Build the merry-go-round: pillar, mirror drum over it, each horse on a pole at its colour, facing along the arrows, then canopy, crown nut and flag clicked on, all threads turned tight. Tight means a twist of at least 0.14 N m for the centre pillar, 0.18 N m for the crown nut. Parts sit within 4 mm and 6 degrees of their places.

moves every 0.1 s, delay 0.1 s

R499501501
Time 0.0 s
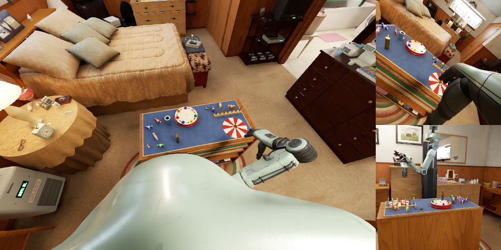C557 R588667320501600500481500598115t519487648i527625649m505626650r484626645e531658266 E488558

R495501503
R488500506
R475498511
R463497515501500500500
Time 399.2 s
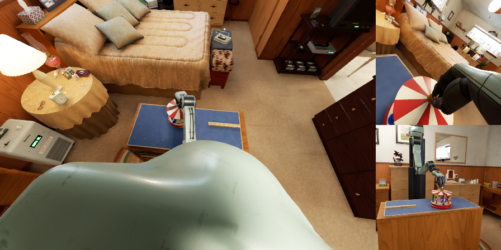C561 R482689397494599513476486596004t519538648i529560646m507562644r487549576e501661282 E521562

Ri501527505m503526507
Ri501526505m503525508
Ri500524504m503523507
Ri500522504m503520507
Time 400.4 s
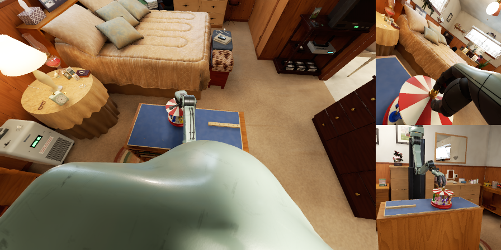C561 R482687397493599514476484596028t519535648i531580650m508583652r487549579e501661282 E521562

R498485508m504505502
R503474506t500497501i498516501m504506501
R512465501t500493500i497518499m504509499
R524473492t500490500i498513498m501509498
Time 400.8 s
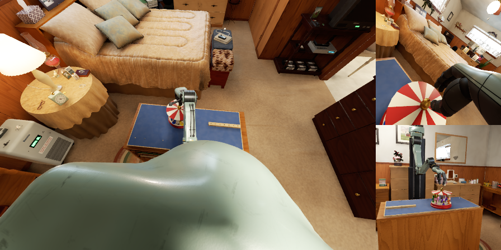C562 R483679396494599513476486596040t519533649i531593652m511591654r487549579e502660283 E521562

R536480487t500489500i498511498m501508498
R542487485t500489500i498510498m500507497
R540495486t500489500i498509498m500507497
R533501488t500489500i498509498m499508497
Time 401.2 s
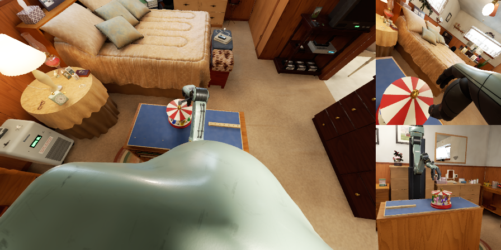C562 R498670390493599513476485596065t519520649i530606650m510603651r487549579e506660283 E521562

R523505492i499506499m499505498
R513507496i500501500m499502499
Ri500497501m499499500
R501503502i500495501m499497501
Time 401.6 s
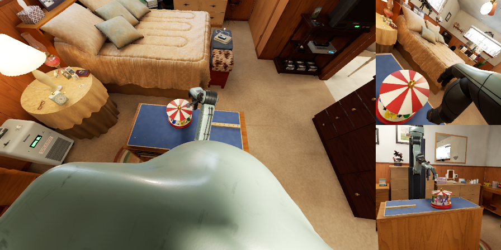C562 R507671386493599513476486596080t519511649i529612648m509609648r487549579e509661280 E521562

Ri501494501m500496501
Ri501494501m500495501
Ri501495501
Ri501496500
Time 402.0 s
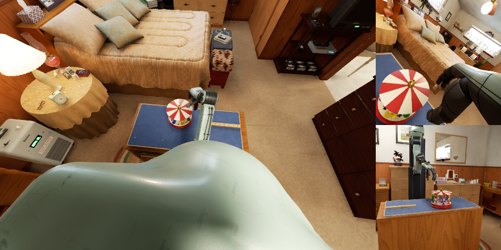C562 R507671386493599513476486596074t519511649i530605650m508603649r487549579e509661280 E521562

Rm500499500
hold
hold
R501502501
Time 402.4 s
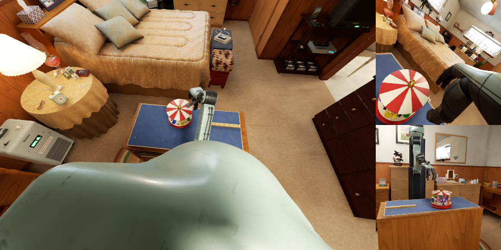C562 R507671386494599513476486596072t519511649i531601650m508602649r487549579e509661280 E521562

hold
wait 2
Rt501498500i499503501m500495499
Rt501491501i496511502m498479490
Rt500483500i493514501m498456466
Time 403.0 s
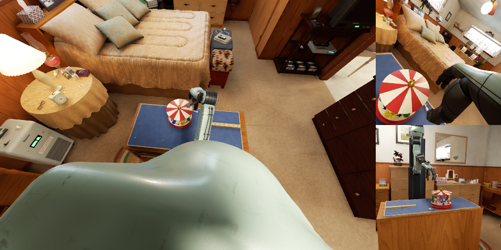C562 R507671386494599513476486596072t519510649i531602650m508601649r487549579e509661280 E521562

Rt500482499i493517498m500461452
Rt500486498i493512497m501477456
Ri497508498m501493480
Ri497503499m501497492
